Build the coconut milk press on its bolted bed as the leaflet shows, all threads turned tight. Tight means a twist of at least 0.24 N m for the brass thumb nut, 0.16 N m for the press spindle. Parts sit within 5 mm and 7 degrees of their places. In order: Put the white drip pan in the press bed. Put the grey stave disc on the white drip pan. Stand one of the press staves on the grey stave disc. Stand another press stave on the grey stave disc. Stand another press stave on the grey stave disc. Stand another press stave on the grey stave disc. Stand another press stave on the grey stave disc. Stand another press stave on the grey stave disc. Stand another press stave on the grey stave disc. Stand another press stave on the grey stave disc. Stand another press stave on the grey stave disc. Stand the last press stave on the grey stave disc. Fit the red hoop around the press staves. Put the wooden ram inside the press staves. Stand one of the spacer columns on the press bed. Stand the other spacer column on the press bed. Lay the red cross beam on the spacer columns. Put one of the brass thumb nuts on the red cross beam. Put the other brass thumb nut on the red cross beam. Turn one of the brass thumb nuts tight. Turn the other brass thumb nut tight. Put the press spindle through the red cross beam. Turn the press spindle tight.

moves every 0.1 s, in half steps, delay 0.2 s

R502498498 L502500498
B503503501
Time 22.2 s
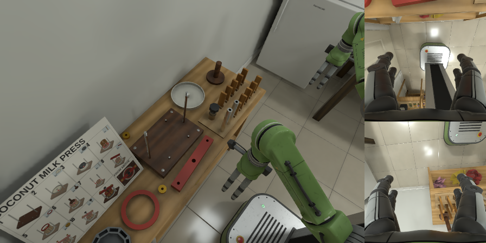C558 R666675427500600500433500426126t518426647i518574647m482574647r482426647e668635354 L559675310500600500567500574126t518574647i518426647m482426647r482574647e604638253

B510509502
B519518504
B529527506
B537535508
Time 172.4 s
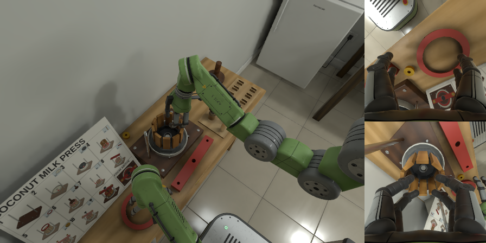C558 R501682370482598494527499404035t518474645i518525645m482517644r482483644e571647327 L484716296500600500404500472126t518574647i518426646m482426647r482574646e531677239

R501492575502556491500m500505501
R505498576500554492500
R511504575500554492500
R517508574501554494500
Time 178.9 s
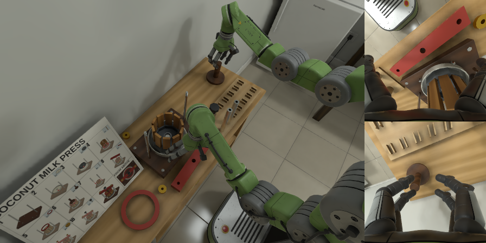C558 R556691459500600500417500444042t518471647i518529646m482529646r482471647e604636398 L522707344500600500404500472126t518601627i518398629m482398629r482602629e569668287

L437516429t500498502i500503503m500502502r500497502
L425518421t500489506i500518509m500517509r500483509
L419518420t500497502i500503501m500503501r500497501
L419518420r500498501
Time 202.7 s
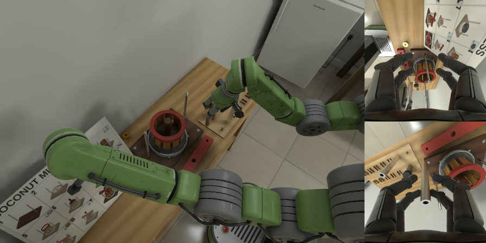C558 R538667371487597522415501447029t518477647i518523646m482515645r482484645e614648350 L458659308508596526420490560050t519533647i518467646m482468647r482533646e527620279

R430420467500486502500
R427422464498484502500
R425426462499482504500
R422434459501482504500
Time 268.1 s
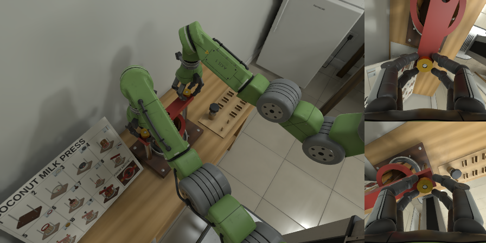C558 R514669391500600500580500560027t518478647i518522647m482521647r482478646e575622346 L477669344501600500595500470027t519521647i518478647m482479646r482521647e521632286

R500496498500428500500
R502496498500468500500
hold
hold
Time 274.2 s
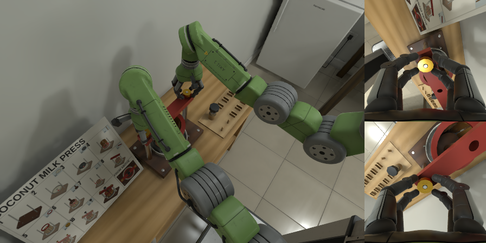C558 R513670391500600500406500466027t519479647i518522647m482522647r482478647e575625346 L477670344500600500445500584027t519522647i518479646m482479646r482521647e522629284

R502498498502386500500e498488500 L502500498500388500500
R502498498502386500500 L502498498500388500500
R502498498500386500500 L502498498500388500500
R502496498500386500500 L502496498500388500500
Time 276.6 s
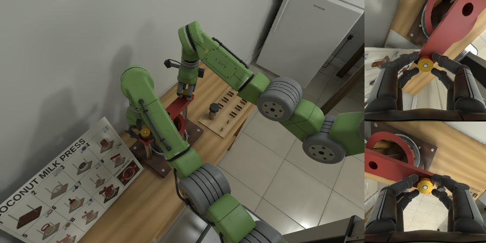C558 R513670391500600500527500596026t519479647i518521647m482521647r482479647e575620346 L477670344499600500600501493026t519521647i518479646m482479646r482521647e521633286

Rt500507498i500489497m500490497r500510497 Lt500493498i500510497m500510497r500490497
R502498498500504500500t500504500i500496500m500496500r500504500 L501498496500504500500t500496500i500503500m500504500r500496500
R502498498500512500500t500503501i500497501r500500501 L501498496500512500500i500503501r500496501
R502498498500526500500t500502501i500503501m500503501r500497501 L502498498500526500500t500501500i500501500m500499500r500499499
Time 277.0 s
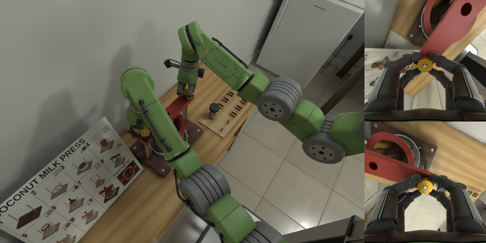C558 R513670391500600500528500596012t519486645i518514646m482514646r482485645e575620346 L477670344500600500600500492013t519514646i518485645m482486645r482514646e521633286

R502500498500558500500t500503498i500494497m500494497r500507497 L502500498500558500500t500495497i500510496m500509496r500489495
R502500498500592500500t500509496i500485493m500485493r500515494 L502500498500592500500t500489495i500519491m500517492r500481491
R502500498500610502500t500510495i500483493m500482493r500517493 L502498498500610500500t500487494i500522489m500519491r500478489
R502498498500614502500t500511495i500484493m500481492r500516493 L502496498500614500500r500480490
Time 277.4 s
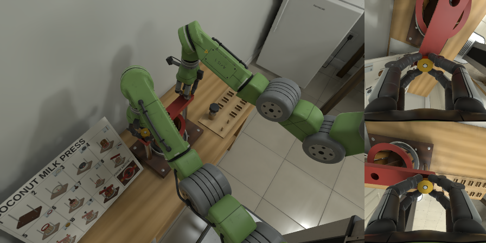C558 R513670391500600500555500583008t519488646i518512646m482514646r482486646e575621346 L477670344500600500593500463010t519512645i518486646m482489645r482513646e521632285

R502498498500614500500t499512494i500484492m500479490r500517492 L504496497500616500500i500520491r500484492
R501498496500614500500i500482491m500479490r500519491 L504496497500616500500
R499496496500614500500 L504496497500614500500
R499496496500614500500 L504496497500614500500
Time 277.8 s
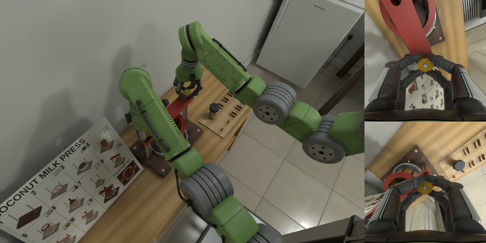C558 R514670391500600500599500517000t519494643i518508644m482512646r482488645e574626347 L477670344500600500536500407007t520510644i518487645m482492644r482508644e522629285

R500496498502614500500 L503496495500614500500
R500496498502614500500 L503496495500614500500
R500496498502616500500 L503496495500614500500
R500496498502616502500 L503496495500614502500t499489495i500521490m500516492r500483491
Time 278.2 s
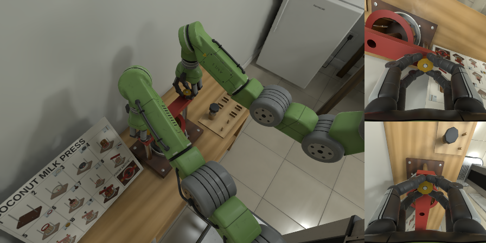C558 R514670391500600500580500439000t519494643i518508644m482512646r482488645e573630347 L477670344500600500457500410007t520509644i518487645m482492644r482508644e522625284

R500496498502614500500 L503496495500614502500
R500496498500614500500 L503496495500614500500e498490500
R498496500500614500500 L501496496500616500500
R500496500500614500500 L501496494500614500500e496500503
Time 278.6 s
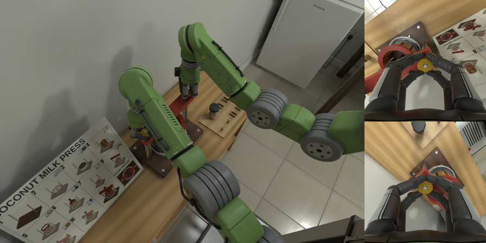C558 R514670391500600500510500400000t519494643i518508644m482512646r482488645e572635348 L477670345500600500405500470004t520508644i518488645m482493644r482508644e523621283

R500496500500614500500 L501496496500614500500e496504503
R500496500502614500500 L499496496500614500500
R500496500502614500500e495496503 L499496496500614502500e498498500
R500496502500614500500e496494503 L499496496502614502500e498504500
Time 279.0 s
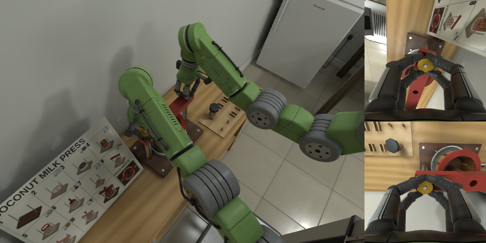C558 R514670391499600500434499425000t519494643i518508644m482512646r482488645e572636348 L477670344500600500413500549004t520509644i518489645m482493643r482508644e523621283

R502496502500616500500e497492505 L499496496500614500500e496502501
R502496502500614500500e496492503 L499496496500614500500e496500503
R502496500500614500500 L499496496500614500500
R504496499500614500500 L499496496502614502500e496498501
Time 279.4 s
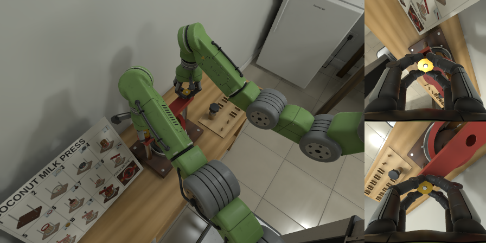C558 R513670391500600500400500498000t519494643i518508644m482512645r482488645e572635348 L477670344500600500477500597004t520509644i518489645m482494643r482508644e523621283

R502496500500614500500 L500496498502614502500e496504503
R504496499500614500500 L500496498500614502500e496502503
R504496499500616502500e498496502 L500496498500616500500e495498505
R504498497500608502500 L500496498500608500500
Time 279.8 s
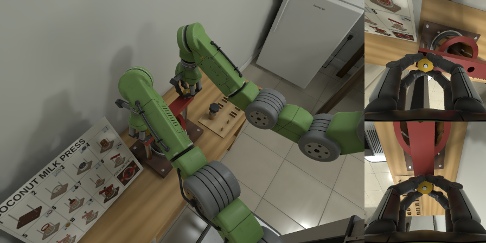C558 R513670391500600500430500571000t519494643i518508644m482512645r482488645e572635348 L477670344500600500555500584004t520508644i518489645m482494643r482508644e523621283

R504496497500568502500 L502496498500568500500
R504496497500528500500 L502496498500528500500
hold
hold
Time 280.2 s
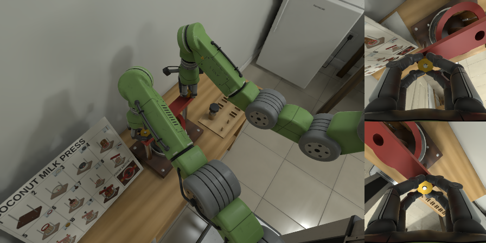C558 R513670391500600500483500599000t519494643i518508644m482512645r482488645e572636348 L477670344500600500593500537004t520508644i518489645m482494643r482508644e523620283

Rt499507497i500484492 L502496500500498500500i500520491m500515493r500482492
R504496497500496502500t499502499i500491495m500487494r500513495 L502496500500496500500t499495497i500513494m500508496r500489495
R504496497498494502500t499492502i500503500m500499499r500500499 L502496500500494500500t499505501i500500499m500495501r500503500
R504498497498490500500t499486503i500512502m500509501r500492501 L502496500500492500500t499512502i500491501m500486503r500512502
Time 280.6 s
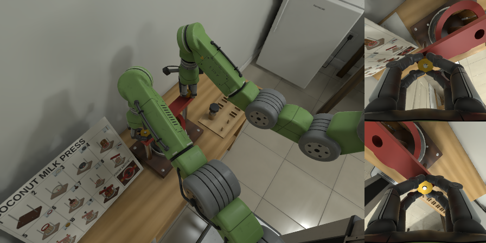C558 R513670391500600500484500599000t519494643i518508644m482512645r482488645e572635348 L477670344500600500593500536004t520509644i518489645m482494644r482508644e523620283

R504498497500482500500t499485503i500513502m500510501r500491501 L502496500500484500500t499512502i500490501m500485502r500513502
R504498497500470500500t499487503i500512502m500510501r500491502 L504496499500470502500t498511501i500490501m500486502r500513502
R502498498500438500500t500495501i500505501m500504501r500496501 L502498498500438502500t499504501i500495501m500494501r500507501
R502498498500408500500t499500500 L502500498500406500500t499500500i500499500m500499500r500502500
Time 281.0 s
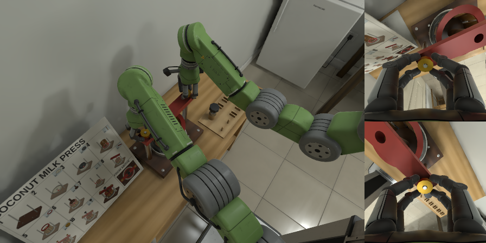C558 R513670391500600500475500597024t519480646i518519646m482520646r482480646e572635348 L477670344500600500590500544024t519520646i518481646m482481646r482519646e523620283

R502498498502392500500t500502500m500499500r500501500 L502500498500390498500t500498500i500501500m500501500r500499500
R502498498500390500500i500499500 L501500496500386500500i500501500r500498500
R502498498500390500500t500501500 L501498496500386500500m500501500
R502498498500390500500 L502498498500388500500
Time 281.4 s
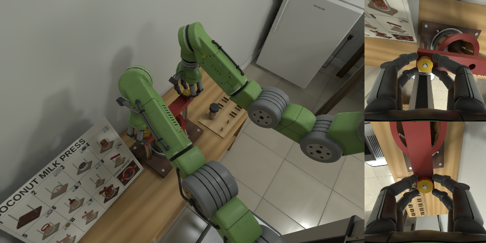C558 R513670391500600500421500562028t518478647i518522647m482522647r482478647e573633348 L477670344500600500543500590028t518522646i518478646m482478646r482523646e523623284

R502498498500388500500 L502498498500388500500
R502498498500388500500 L502500498500386500500
R502498498500390500500e500490500 L502500498500386500500e495512505
R502498498502390500500e496500503 L502498498500386500500e496500503
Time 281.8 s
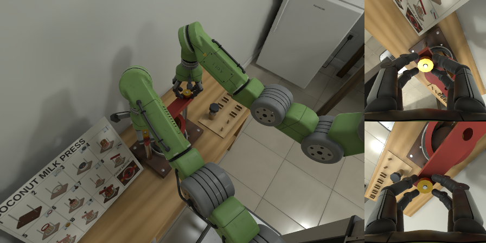C558 R513670391500600500401500487027t518478647i518521647m482522647r482479647e573629347 L477670344500600500464500593027t518522646i518478646m482478646r482522647e522628284

R502498498500390500500e498504500 L502498498500388500500e498496502
R502498498500388500500 L502498498500386500500
R502498500500390500500e498492502 L502498498500386500500e496500503
R502498498500388500500e496498503 L502498498500386500500e498496502
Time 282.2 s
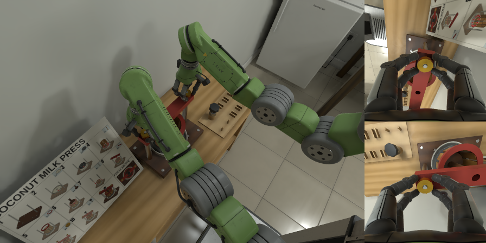C558 R513670391500600500440500420027t518478647i518521647m482522647r482479647e574628347 L477670344500600500407500538027t518522646i518478646m482478646r482522647e522629285

R502498498502390500500e496504503 L504500497500388500500e498496502
R502498498502390500500e496506501 L504500497500388500500e496500503
R502496498500388500500e496502503 L502498498500386500500e496500503
R502498498500388500500e497502505 L502498498502386500500e496498503
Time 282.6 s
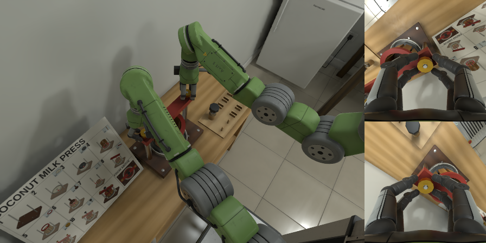C558 R513670391500600500515500401027t518478647i518521647m482522647r482479647e574628347 L477670344500600500409500459027t518522646i518478646m482478646r482521647e522630285

R502498498500390500500 L502498498502386500500
R504498497500390500500e498494500 L502498498500386500500e495500503
R504498497500388500500e498500502 L502498498500386498500e496496503
R502500498500388500500e496506503 L502498498500388498500e496494503
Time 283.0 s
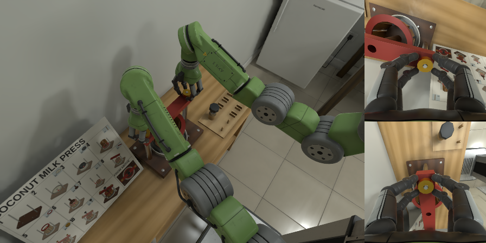C558 R513670391500600500582500442027t518478647i518521647m482522647r482479647e574628347 L477670344500600500469500405027t518522646i518478646m482478646r482521647e522630285

R502500498500388500500e495506503 L502498498500386500500e496500501
R502496498500390502500e496504503 L502498498500386500500e498500500
R502496498500390502500 L502498498500386500500e498502500
R502498498500390500500 L501498496500388500500
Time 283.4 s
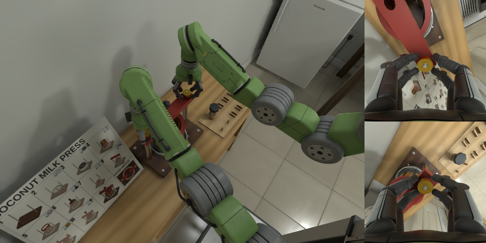C558 R513670391500600500598500518027t518478647i518521647m482522647r482479647e574628347 L477670344500600500547500412027t518522646i518478646m482478646r482521647e522630285

R502498498500388500500 L502498498500386500500
R502498498500396500500 L502500498500394502500
R502498498500434500500 L502498498500432502500
R502498498500474500500 L502498498500474500500
